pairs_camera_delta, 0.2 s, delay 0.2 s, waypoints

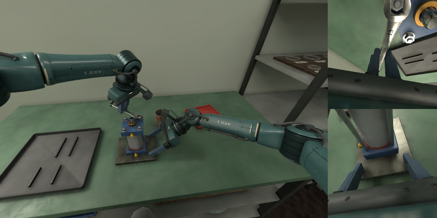R -51 145 589, -80 54 27, -13 -60 79, 85. L -165 -1 565, -29 64 71, -56 49 -67, 12. Base. Camera 501, 0 -80 -60

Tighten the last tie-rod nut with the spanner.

R: position x=+4 y=+25 z=+15 rotation rx=-0.1 ry=+1.8 rz=-2.4 | L: position x=+11 y=-6 z=+11 rotation rx=+0.1 ry=+7.0 rz=+5.0 grip=-12 | base forward=+0 left=+0 turn_left=-0.1
